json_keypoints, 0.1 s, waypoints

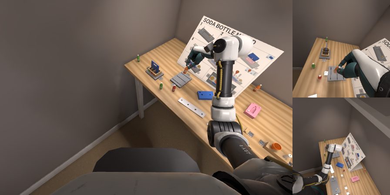R 556 -217 166, -1 31 -95, 95 30 9, 0, tips 15 39 125, 16 57 126, 6 44 70, -10 41 62, -22 39 57. Base. Camera 65 -4 615, 55 1 -84, 1 -100 0
{"arm": {"points": [557.5, -254.5, 279.6, 546.6, -220.1, 164.8, 565.6, -214.1, 166.5], "thumb": [14.8, 39.0, 125.0], "index": [16.1, 57.4, 126.0], "middle": [6.4, 43.7, 69.6], "ring": [-9.6, 41.1, 61.9], "little": [-21.7, 39.2, 56.6]}, "base": [0.0, 0.0, 0.000]}

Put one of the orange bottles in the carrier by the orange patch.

{"arm": {"points": [593.0, -207.5, 279.8, 576.0, -174.1, 165.4, 593.1, -164.0, 167.6], "thumb": [15.9, 43.3, 123.9], "index": [16.7, 53.2, 124.8], "middle": [6.4, 43.6, 70.3], "ring": [-9.7, 40.6, 63.2], "little": [-21.4, 39.5, 57.1]}, "base": [-0.3, 0.1, 0.000]}
